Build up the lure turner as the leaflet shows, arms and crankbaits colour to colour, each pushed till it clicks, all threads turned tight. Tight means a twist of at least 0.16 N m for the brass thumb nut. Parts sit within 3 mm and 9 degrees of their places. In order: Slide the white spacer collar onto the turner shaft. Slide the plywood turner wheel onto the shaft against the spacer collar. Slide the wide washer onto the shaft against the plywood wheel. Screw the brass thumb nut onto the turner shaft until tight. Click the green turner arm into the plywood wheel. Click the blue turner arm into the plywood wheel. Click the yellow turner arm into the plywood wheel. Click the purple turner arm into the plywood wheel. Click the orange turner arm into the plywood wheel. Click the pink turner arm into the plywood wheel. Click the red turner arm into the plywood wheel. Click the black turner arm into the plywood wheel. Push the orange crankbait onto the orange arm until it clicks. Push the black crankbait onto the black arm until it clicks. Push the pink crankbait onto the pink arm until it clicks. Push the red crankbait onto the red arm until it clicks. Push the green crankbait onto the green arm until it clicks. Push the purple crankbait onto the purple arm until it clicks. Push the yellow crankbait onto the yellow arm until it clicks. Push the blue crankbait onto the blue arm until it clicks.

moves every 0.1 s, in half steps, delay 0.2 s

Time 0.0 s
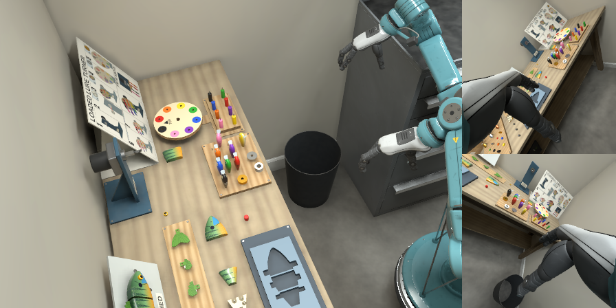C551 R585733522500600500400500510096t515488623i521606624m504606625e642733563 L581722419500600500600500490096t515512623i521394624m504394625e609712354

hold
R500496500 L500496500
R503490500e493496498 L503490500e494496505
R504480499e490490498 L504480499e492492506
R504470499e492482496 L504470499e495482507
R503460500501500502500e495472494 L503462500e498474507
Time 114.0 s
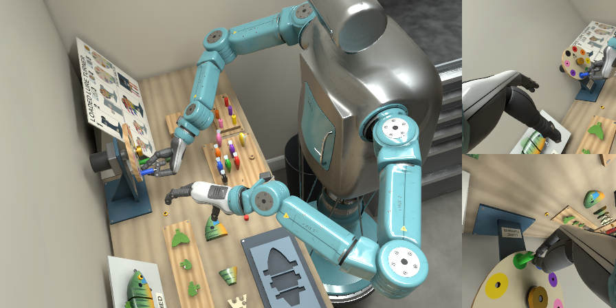C551 R420758452405501468523571433000t513544622i517552623m507545563e478729550 L463727398450586510583551480096t515512623i521394624m504394625e567707345

Rt504517493i503483492m500501498
R508500501t504514494i503486493m500500499
R524500504t503502499i500497498m500498504
R529500505t501488502i496510501m500498509
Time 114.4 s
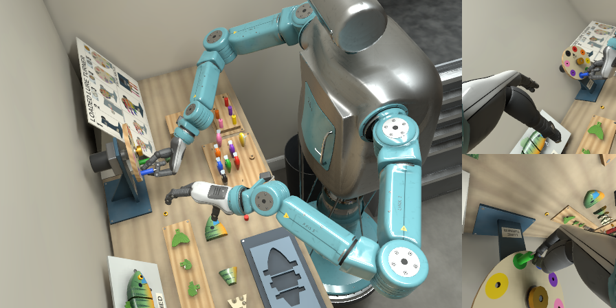C551 R421758452405501468523571433000t514544622i520552624m507546561e478729550 L463727398450586510583551480096t515512623i521394624m504394625e567707346

R521500504t500483503i494515502m500497509
R513500503m499499508
R508502504m499500502
R517502505m500500502
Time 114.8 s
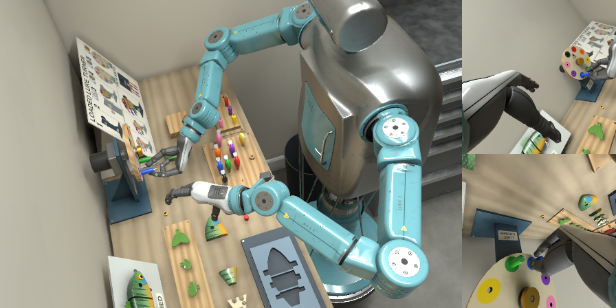C551 R426758453405501468523571433009t515530624i516564625m507542571e479730552 L463727398450586510583551480096t515512623i521394624m504394625e567707346

R528500509m500501502
R540496511503500495500
R548490515506500485500
R553484524510500474500
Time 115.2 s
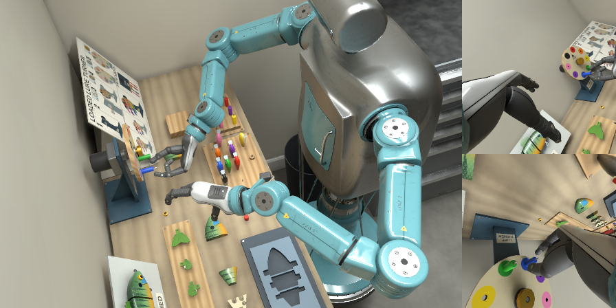C551 R431758454405502468524571434013t515527625i515567625m506543574e479730554 L463727398450586510583551480096t515512623i521394624m504394625e567707346

R554484538514500463500
R553486560519500454500
R554492577521500450500
R556494586521498447500
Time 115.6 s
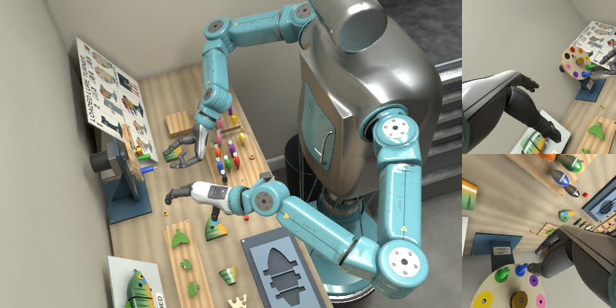C551 R443756462409528469541569440013t515527625i515567625m506543574e478721560 L463727398450586511583551480096t515512623i521394624m504394625e567707345

R556498591523498446500
R554498592523498446500
R554498592520500445500
R554498592520498445500
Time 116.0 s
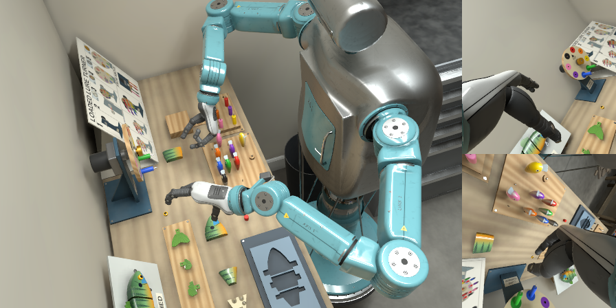C551 R455757481427564475566557451013t515527625i515567625m506543574e481711572 L463727398450586511583551480096t515512623i521394624m504394625e567707345

R554500592522498444500
R551500592520498445500
R551502592520498445500
R552510589520496445500
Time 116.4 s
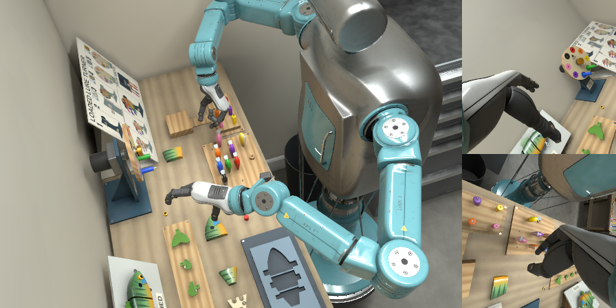C551 R468758500457589485585534459013t515527625i515567625m506543574e487708581 L463727398450586511583551480096t515512623i521394624m504394625e567707345

R551518582520496448500
R547536565516498456500e515506516
R541558541510498468500
R529570520508498481500
